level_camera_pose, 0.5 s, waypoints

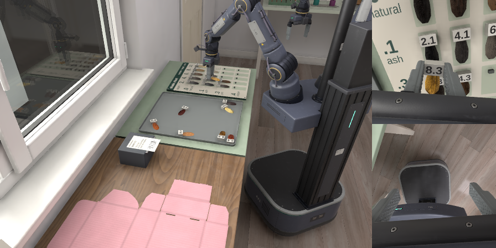R 627 574 1680, 0 100 0, 94 0 35, 110. L 133 745 1530, 0 100 -1, 48 1 88, 29. Base. Camera 815, 0 58 82, 100 0 0
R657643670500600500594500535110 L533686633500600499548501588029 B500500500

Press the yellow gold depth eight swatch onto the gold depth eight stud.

L552688663500600500529500596019
